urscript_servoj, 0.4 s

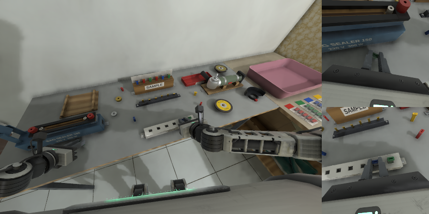R joints 31 54 -82 130 -11 -65 -100, 381 -147 49, 75 16 -65, 22 -98 0, 17. L joints 7 92 -67 126 -31 -30 -72, 325 343 31, 69 -15 -70, -20 -98 0, 17. Torso joints 431. Base. Head -6 52. Camera 115 -8 516, 61 -6 -79, -10 -99 0
servoj([0.5453, 0.9509, -1.4295, 2.2665, -0.1992, -1.1348, -1.7482]) # right
rq_move(216) # right
servoj([0.1135, 1.6005, -1.1677, 2.1991, -0.5480, -0.5173, -1.2544]) # left
rq_move(216) # left
set_torso([0.431])
set_base([0.000, 0.000, 0.0000])
set_head([-0.1035, 0.9081])

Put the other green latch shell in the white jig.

rq_move(181) # right
rq_move(255) # left
set_base([0.000, 0.000, 0.0001])
